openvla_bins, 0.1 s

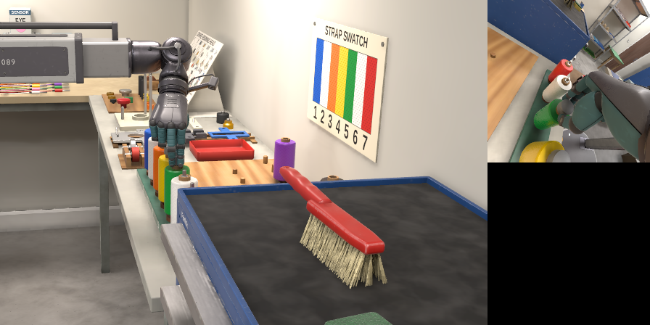R -142 -10 1523, -4 97 25, 1 25 -97, 25, tips 15 25 122, 24 66 123, 6 64 124, -8 28 65, -17 31 56. Base. Camera 589, 4 -96 -28

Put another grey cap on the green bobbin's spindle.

128 128 128 128 128 128 88 128 126 128 128 132 128 128 132 127 128 128 130 128 128 128 128 128 128
